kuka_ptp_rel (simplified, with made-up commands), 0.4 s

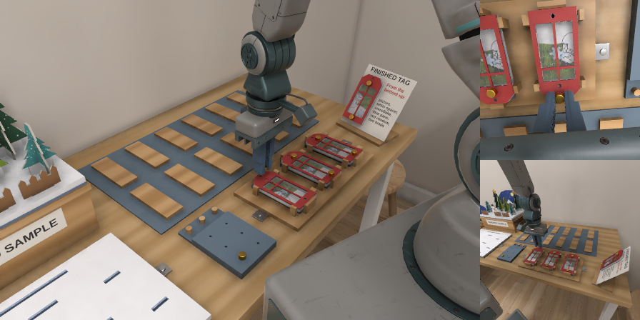R joints -5 35 1 127 -2 18 -13, 448 38 53, -1 0 -100, -34 94 0, 11. Torso joints 560. Base. Camera -57 378 496, 71 -40 -58, -49 -87 1

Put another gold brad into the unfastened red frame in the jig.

PTP_REL {A1 -0.07, A2 -0.39, A3 -0.22, A4 0.77, A5 -0.14, A6 -0.69, A7 0.02}
GRIP(9.3)
